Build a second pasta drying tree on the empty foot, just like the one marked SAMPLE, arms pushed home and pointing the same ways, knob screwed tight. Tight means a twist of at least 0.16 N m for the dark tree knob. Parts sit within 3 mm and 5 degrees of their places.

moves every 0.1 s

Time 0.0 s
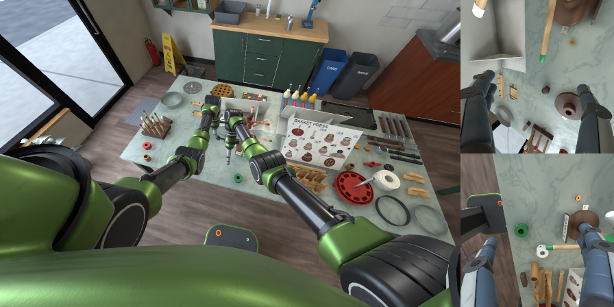C559 R504697368500600500521500598126t500425646i512574647m488574647e534619305 L484695416510588547481548414126t500575645i512426647m488426647e464632319

R501499498t500501500i500499500m500499500 L501499498t500499500i500501500m500501500
R501503497503500501500t500509500i500491500m500491500 L496494498503499499500t500491500i500509500m500509500
R501509496508500503500t500512500i500488500m500488500 L488487498508498499500t500488500i500512500m500512500
R502510493515501505500t500511500i500489500m500489500 L478474499514496498500t500489500i500511500m500511500
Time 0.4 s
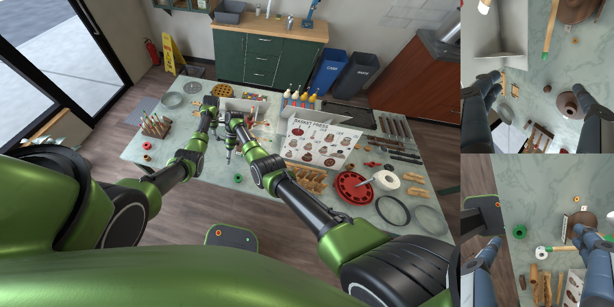C560 R504699368499600505521496598111t500435646i512563647m488563647e535622302 L482693415510585551483552416112t500565646i512436647m488436647e463634317

R502504490520501507500t500510499i500490499m500490499 L471462501517495497500t500489500i500511500m500511500
R504495482523501508500t500511500i500489500m500489500 L467452502519494497500t500489500i500511500m500511500
R507486471524500509500t500511500i500489500m500489500 L466447503519494498500t500489500i500511500m500511500
R511479462524500509500t500512500i500488500m500488500 L466445502519493498500t500489500i500511500m500511500
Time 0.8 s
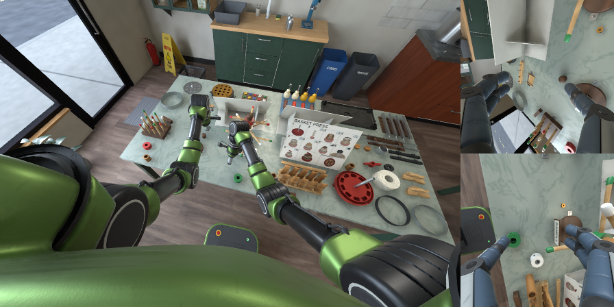C559 R505697363490595530524473593086t500448646i512551647m488551647e541641283 L471677418509572569490569429086t500552646i512449647m488449647e457642308

R512462460526500510500t500502500i500499500m500499500 L465440502519493498500t500499500i500501500m500501500
R512444463529501511500t500512500i500491500m500491500 L463436501519493499500t500489500i500508500m500508500
R510428473531503512500t500504500i500496500m500496500 L461432501519493499500t500496500i500504500m500504500
R509421482531504513500t500511499i500491499m500491499 L460430500519492500500
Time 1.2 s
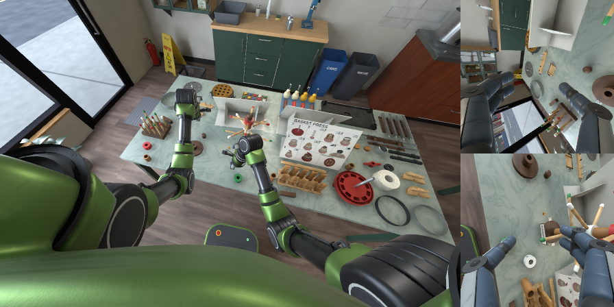C559 R508679352480578560530447579069t500457646i512543647m488543647e550654258 L458655419504555583497583445072t500544646i512456647m488456647e453645304

R519421489527504513500t500499500i500499500m500499500 L459431497518492499500t500493499i500506499m500506499
R533427491522504512500t500498500 L459432492518493499500t500482497i500514498m500514498
R552439489516504511500 L461436480519495495500t500501500i500501500m500501500
R565451487511504509500 L464439466521498492500i500496501m500496501
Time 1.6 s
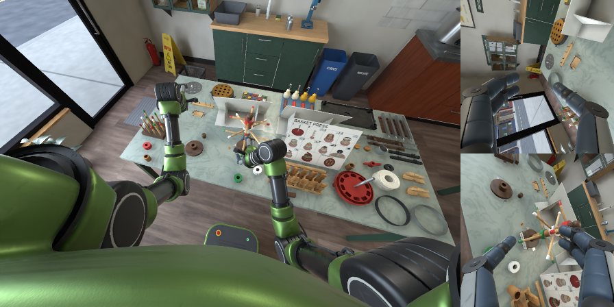C559 R520655349474558578541434563069t500456646i512542647m488542647e555656246 L444632416499537593504593463058t500537645i512462646m488462646e449646302

R574459486510504509500 L466443453522500488500t500510501i500493501m500493501
R577462486511505509500 L467446446523502486500
R579464485513506510500 L464449446522502484500
R579466484514507509500 L460451448521501484500
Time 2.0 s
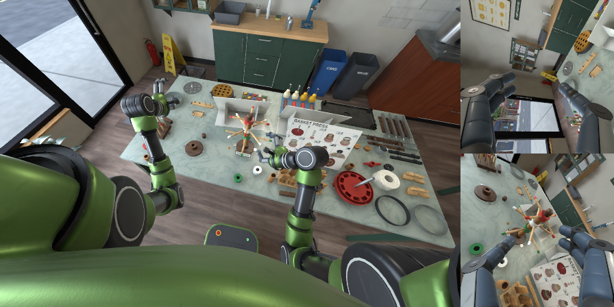C559 R545642345473544586552432552069t500456646i512542647m488542647e558657239 L432614400505512599520597488070t500544646i512457647m488457647e442651290

R579468482515508509500 L458454454520500484500
R578469480516509509500 L460458460519500485500
R577469476517510509500 L467463468516500487500
R576470472518512508500 L476469475513501489500
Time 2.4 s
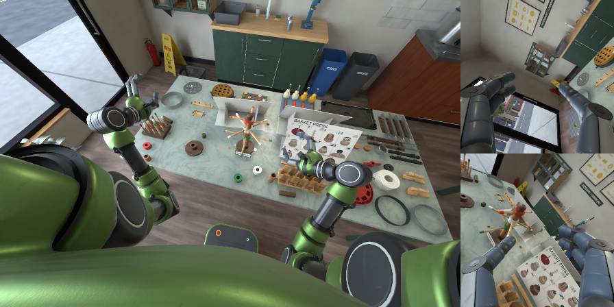C559 R570631338478525594563430533069t500456646i512542647m488542647e557657233 L419599387505491599536593507070t500544646i512457647m488457647e438653282

R575469468519514507500 L486479484509501493500
R574470464519515506500
R572469462519517505500 L498496496
R571469460518518505500
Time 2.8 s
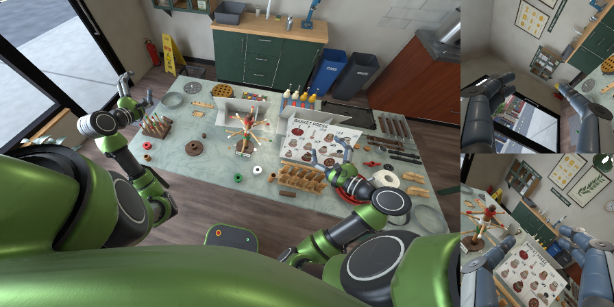C559 R594620326493503600571430507069t500456646i512542647m488542647e554657232 L416595385505485599541591512070t500544646i512457647m488457647e436653280

R569469459518520504500
R568468458518521504500
R568468457519521504500
R567468457519520504500
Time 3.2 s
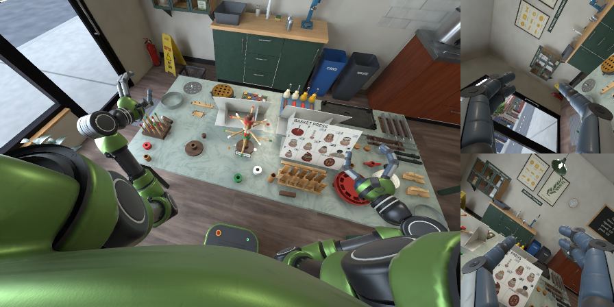C559 R617609312516483597572435477069t500456646i512542647m488542647e553657233 L416596385505485599541591512070t500544646i512457647m488457647e436653280

R565470457518519503500
R561471460517518503500
R552476465515516502500
R542481472512512502500
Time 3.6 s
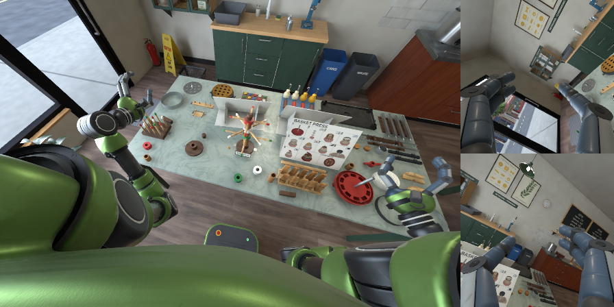C559 R636599299535466588567443452069t500456646i512542647m488542647e558657235 L416596385505485599541591512070t500544646i512457647m488457647e436653280

R526489482508508501500
R513494490
hold
R501499498
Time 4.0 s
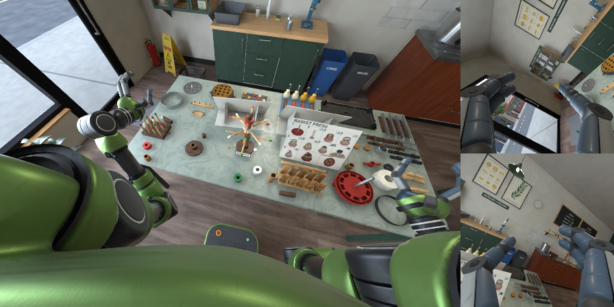C559 R641597296539462584565446446069t500456646i512542647m488542647e559657235 L416596385505485599541591512070t500544646i512457647m488457647e436653280

hold
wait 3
R500499497 L500499498
hold
L500499498
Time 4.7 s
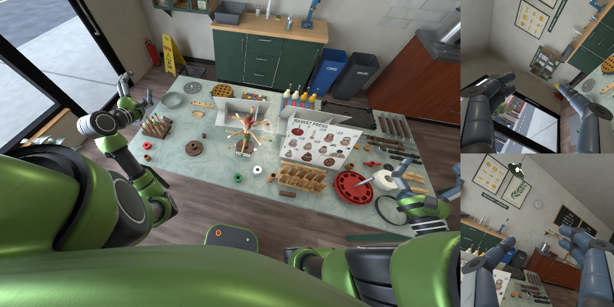C559 R641597295539462584565446446069t500456646i512542647m488542647e559657235 L416595385505485599541591512070t500544646i512457647m488457647e436653280

L500499498
hold
hold
R504511501498502506500t500507500i500493500m500493500
R508525503497505513500t500503500i500498500m500498500
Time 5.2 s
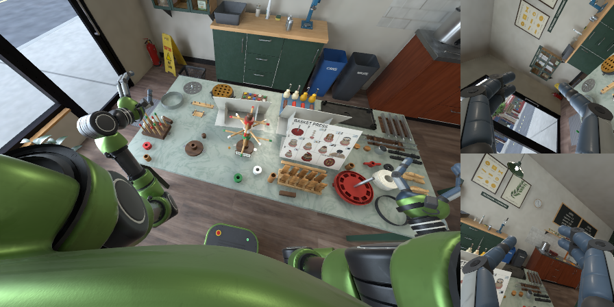C559 R642598296541464584566448446064t500459646i512540647m488540647e559657235 L416595384505485599541591512070t500544646i512457647m488457647e436653280

R513541507495508522500t500513498i500490499m500490499
R517553509493510529500t500505500i500495500m500495500
R520562511492512534500t500505500i500495500m500495500
R522569511491514537500t500507499i500494499m500494499
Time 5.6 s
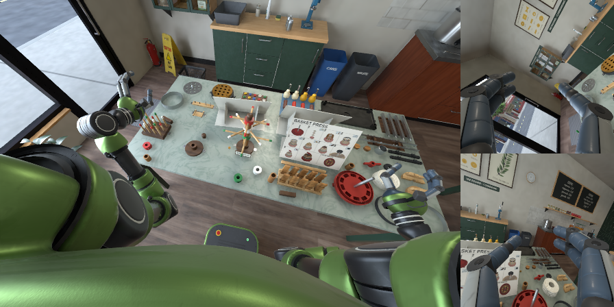C559 R648617299559487580573467440050t500466645i512534647m488534647e553657234 L416595384505485599541591512070t500544646i512457647m488457647e436653280

R523572511491515537500t500518495i500486497m500486497
R523573511491515537500t500499500i500499500m500499500
R523573511492515537500
R523573512492515537500
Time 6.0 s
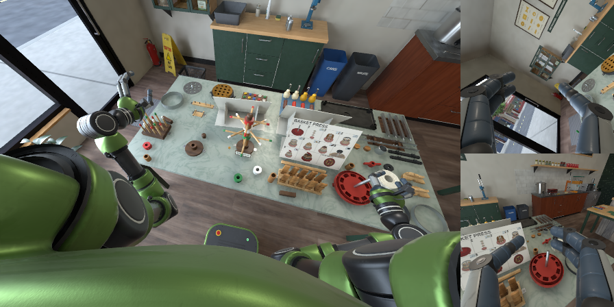C559 R656642303570523568571493430044t500469645i512530646m488530646e550657233 L416595384505485599541591512070t500544646i512457647m488457647e436653280

R523573512492516537500t500496501
R523573513492517536500
R523573513491517536500i500501500m500501500
R523573513491518535500
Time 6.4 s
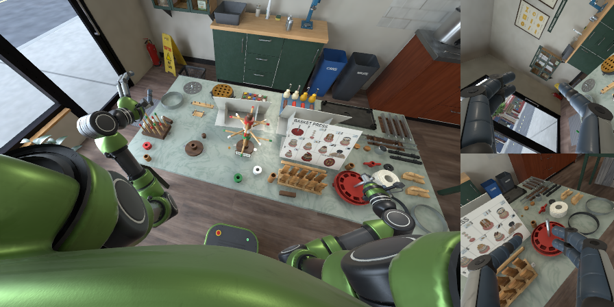C559 R664668307564557551554513417048t500467645i512532646m488532646e557657235 L416595384505485599541591512070t500544646i512457647m488457647e436653280

R523573513491518535500
R522572513491519535500
R521568512492519533500
R519563511492518530500
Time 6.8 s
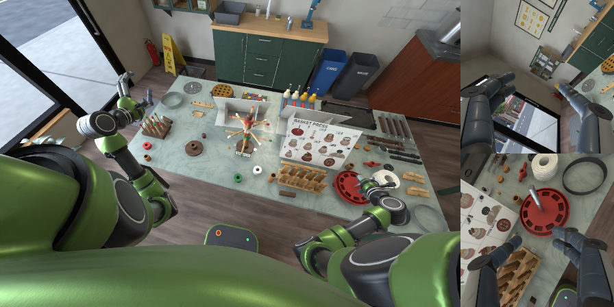C559 R672693311545583532527521406048t500467645i512532646m488532646e571656241 L416595384505485599541591512070t500544646i512457647m488457647e436653280

R515552509493515525500
R511540507494512519500
R506523503496507512500
R502511501
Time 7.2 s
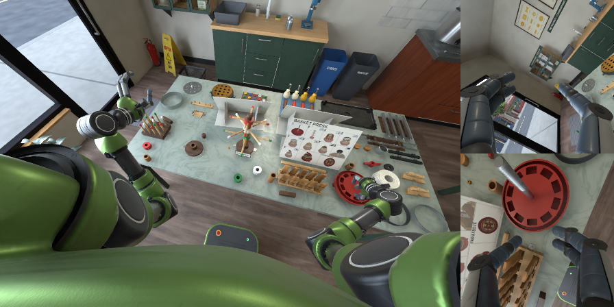C559 R675707313529593522510519402048t500467645i512532646m488532646e582653246 L416595384505485599541591512070t500544646i512457647m488457647e436653280

hold
hold
hold
hold
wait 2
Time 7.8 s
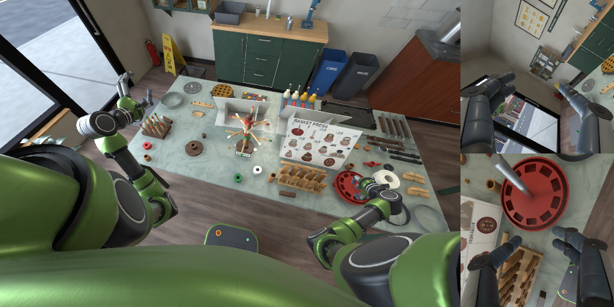C559 R675707313529593521510519402048t500467645i512532646m488532646e583653247 L416595384505485599541591512070t500544646i512457647m488457647e436653280

B506505500
B516513500
B527522500
B536530500
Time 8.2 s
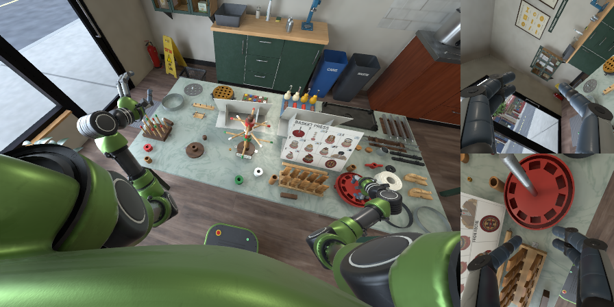C559 R674707315528593522510520403048t500467645i512532646m488532646e581653250 L416594385505484599540591512070t500544646i512457647m488457647e434653283

B543537500
B548541500
R499499501500501500500 B549541499
B548539499
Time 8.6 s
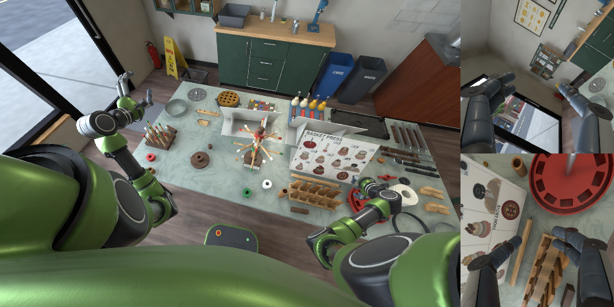C559 R675707313529593521510519402048t500467645i512532646m488532646e584653246 L416596384505485599541591512070t500544646i512457647m488457647e437653279

B543535500
B535529500
B525522500
B515513500
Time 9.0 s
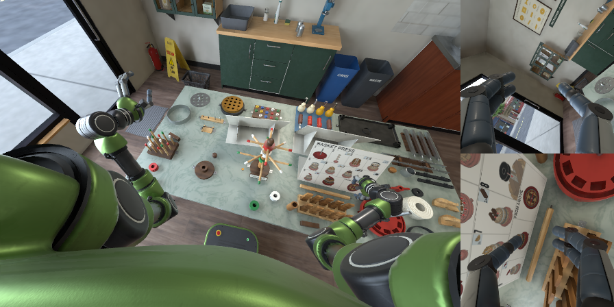C560 R675707312529593521509519402048t500467645i512532646m488532646e584653244 L416596383505485599541591511070t500544646i512457647m488457647e437653277

hold
hold
hold
hold
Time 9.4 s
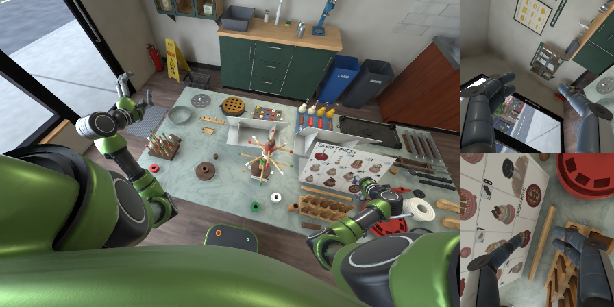C559 R675707313529593521509520402048t500467645i512532646m488532646e583653247 L416595384505485599541591512070t500544646i512457647m488457647e436653280

hold
hold
hold
hold
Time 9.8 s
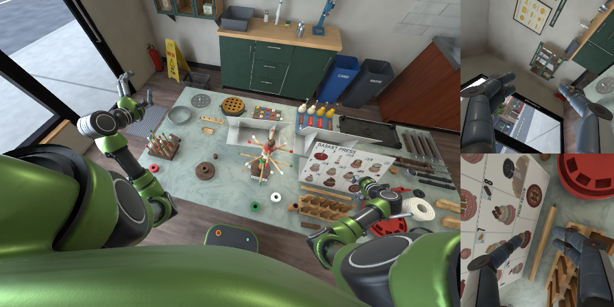C559 R675707313529593521509519402048t500467645i512532646m488532646e583653246 L416596384505485599541591512070t500544646i512457647m488457647e436653279

hold
hold
hold
hold
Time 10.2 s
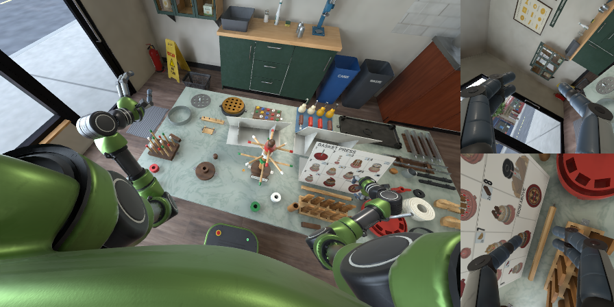C559 R675707313529593521509519402048t500467645i512532646m488532646e583653247 L416595384505485599541591512070t500544646i512457647m488457647e436653280

R494507504498504504500 L499500500
R488516509495509509500
R481528514492516516500
R476536517490520520500
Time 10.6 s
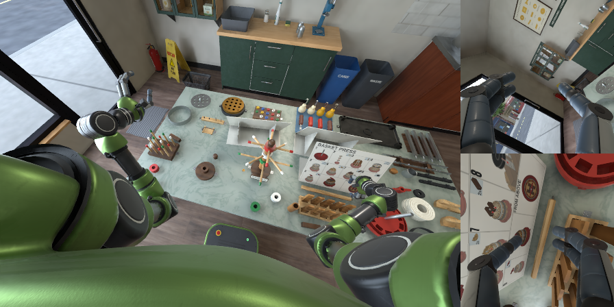C559 R672712316522596515500516401048t500467645i512532646m488532646e584652249 L416595384505485599541591512070t500544646i512457647m488457647e436653280

R473542511489522520500
R474543504490520518500
R480541497493514512500
R488535495
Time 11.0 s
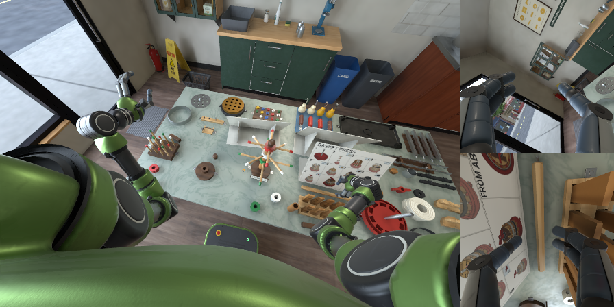C559 R663726318502600501475501403048t500467645i512532646m488532646e588650254 L416595384505485599541591512070t500544646i512457647m488457647e436653280

R495523495499503502500
hold
hold
hold
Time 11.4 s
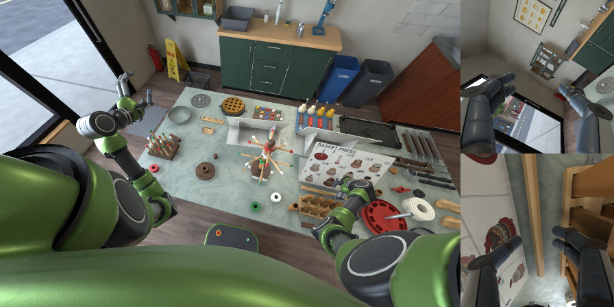C559 R662732317500600500472500404048t500467645i512532646m488532646e589649255 L416595384505485599541591512070t500544646i512457647m488457647e436653280

hold
hold
R499499499
R499499500
hold
R499499500
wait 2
R503506499t500501500i500499500m500499500
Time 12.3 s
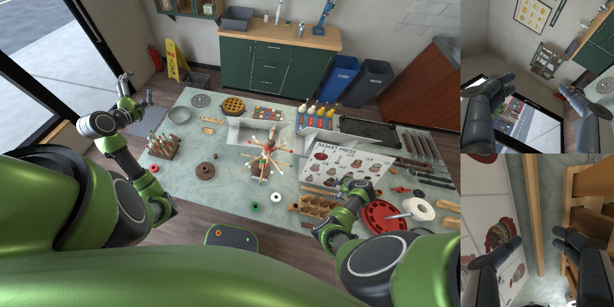C559 R662732318500600500472500404048t500467645i512532646m488532646e588649255 L416595384505485599541591512070t500544646i512457647m488457647e436653280

R506513499t500508498i500494499m500494499
R508518499t500503500i500497500m500497500
R508520499t500508498i500494499m500494499
R506523499t500517495i500486497m500486497
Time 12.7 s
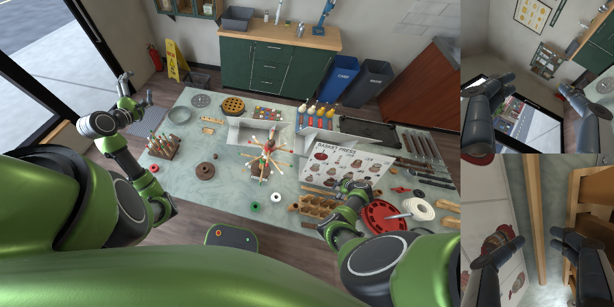C559 R664738318500600500472500404036t500474644i512526646m488526646e593647257 L416595384505485599541591512070t500544646i512457647m488457647e436653280

R503526499t500504500i500497500m500497500
R500525499t500494502i500504501m500504501
R500521499
R499513499t500493502i500505501m500505501
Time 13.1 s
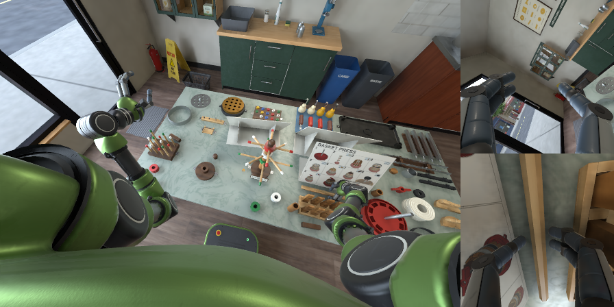C559 R665747317500600500472500404037t500473645i512527646m488527646e599643261 L416595384505485599541591512070t500544646i512457647m488457647e436653280

hold
hold
hold
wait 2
Rt500505500i500496500m500496500
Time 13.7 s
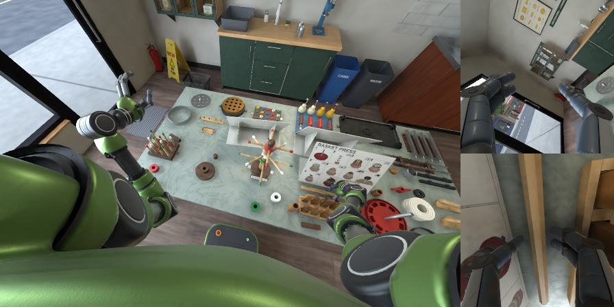C559 R665748318500600500472500404040t500471646i512528646m488528646e601642262 L416595384505485599541591512070t500544646i512457647m488457647e436653280

Ri500495500m500495500
Rt500505500
Rt500505500i500495500m500495500
Rt500505500i500495500m500495500
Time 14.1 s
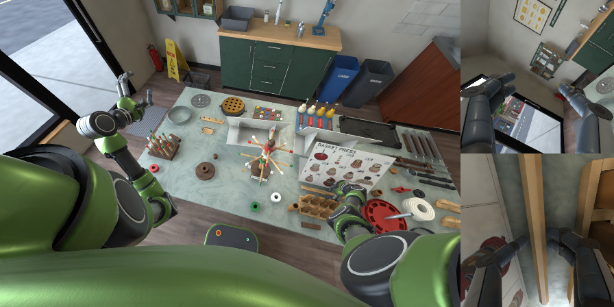C559 R665748317500600500472500404027t500478646i512522646m488522646e601642262 L416595384505485599541591512070t500544646i512457647m488457647e436653280

Rt500505500i500495500m500495500
Rt500505500i500495500m500495500
Rt500505500i500495500m500495500
Rt500506498i500496499m500496499
Rt500517492i500488495m500488495
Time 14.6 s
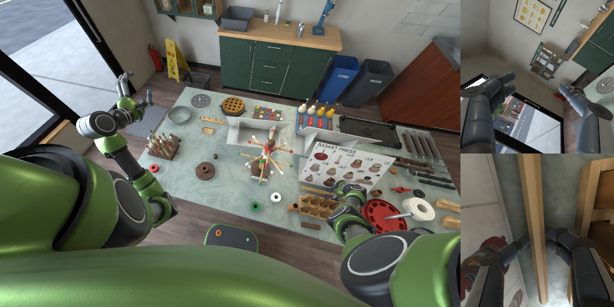C559 R665748318500600500472500404021t500481646i512519647m488519647e601642262 L416595384505485599541591512070t500544646i512457647m488457647e436653280

Rt500526486i500480491m500480491
Rt500527485i500477490m500477490
R500497499t500526486i500476490m500476490
R500488499
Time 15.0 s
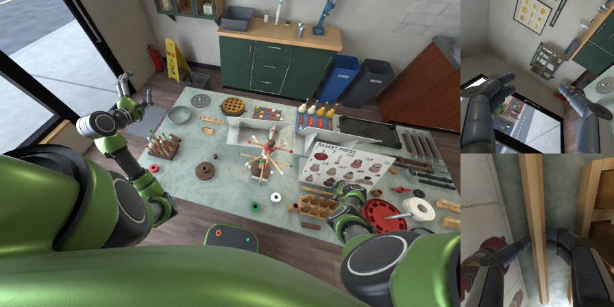C559 R665748317500600500472500404018t500484644i512519647m488519647e601642262 L416595384505485599541591512070t500544646i512457647m488457647e436653280

R500475501501500500500t500525487
R503458509504501500500
R505444518507502500500
R507434529511503500500
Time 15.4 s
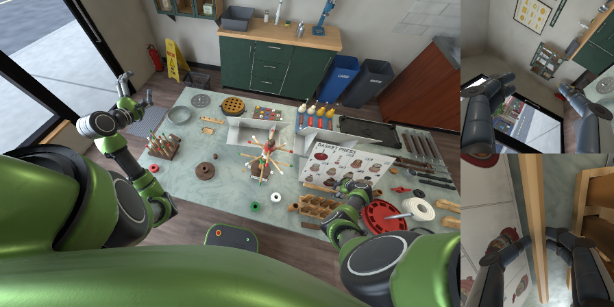C559 R666737320500600504471504404018t500484644i512519646m488519647e594646258 L416595384505485599541591512070t500544646i512457647m488457647e436653280

R506430536514503499500
R504428541516502499500
R501428542516500498500
R496428542516499497500
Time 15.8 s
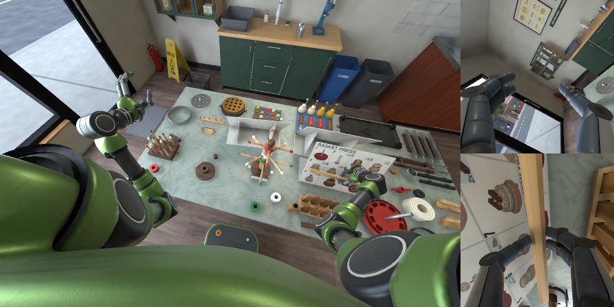C559 R668713334502598520469520407018t500484644i512519647m488519647e591648257 L416595384505485599541591512070t500544646i512457647m488457647e436653280

R492429541517497496500
R486430541517496495500
R482431542516494493500
R476434545516493490500
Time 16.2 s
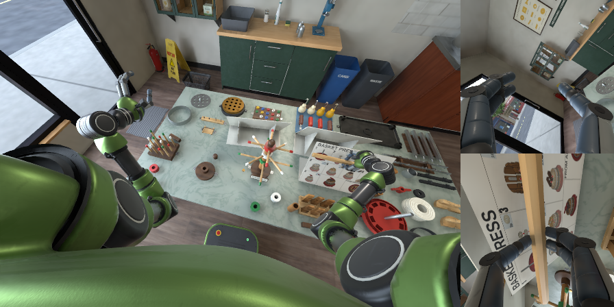C559 R665689348507592538475539411018t500484644i512519647m488519647e588649258 L416595384505485599541591512070t500544646i512457647m488457647e436653280

R471439547515492486500
R464447552514491481500
R459456555513491476500
R452469558511490469500
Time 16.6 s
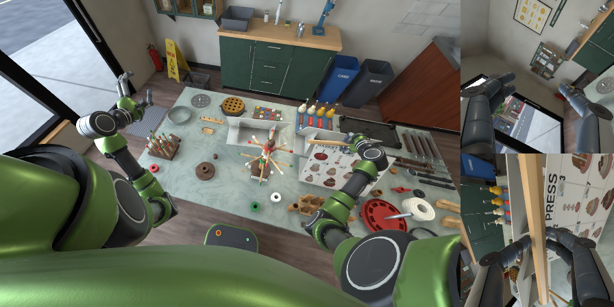C559 R655671366520582553493555417018t500484644i512519647m488519647e583650261 L416595384505485599541591512070t500544646i512457647m488457647e436653280

R446480558509491462500
R440492554506491457500
R436499547503492453500
R433503538501492452500
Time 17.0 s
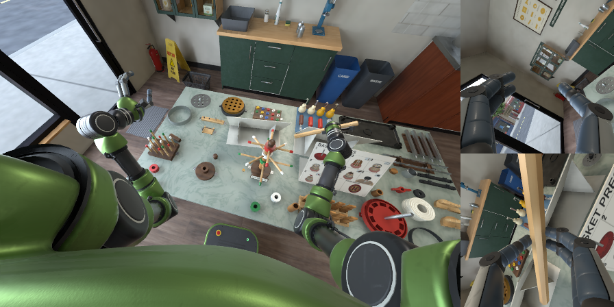C559 R637666386549562562529555422018t500484644i512519647m488519647e573651262 L416595384505485599541591512070t500544646i512457647m488457647e436653279

R431504530499491452500t500524488i500475489m500475489
R428500524498489453500
R425495520497485455500
R424485518496480461500
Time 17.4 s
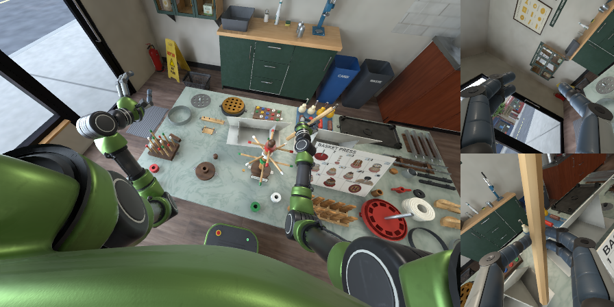C559 R614666396567531568562527426018t500484644i512519646m488519646e565653261 L416595384505485599541591512070t500544646i512457647m488457647e436653279

R426474517496474468500
R429465515497469477500
R431459511498466484500
R431458506501465490500
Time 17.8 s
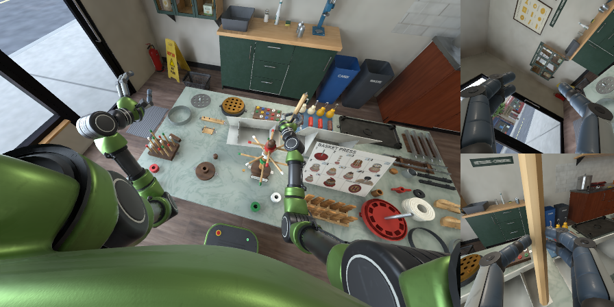C559 R589656403549515586587501450018t500484644i512519646m488519646e562653261 L416595384505485599541591512070t500544646i512457647m488457647e436653279

R429460500503466493500
R426469495505469494500
R423478492506473495500
R421490490506477496500
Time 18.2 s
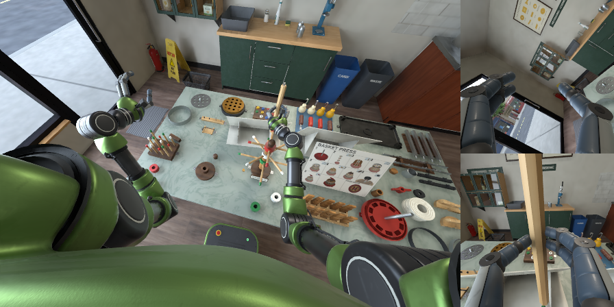C559 R563645403517508598598494483018t500484644i512519646m488518646e561653260 L416595384505485599541591512070t500544646i512457647m488457647e436653279

R420500488506480497500
R420509485506483498500
R422516481505485499500
R424522477504487500500
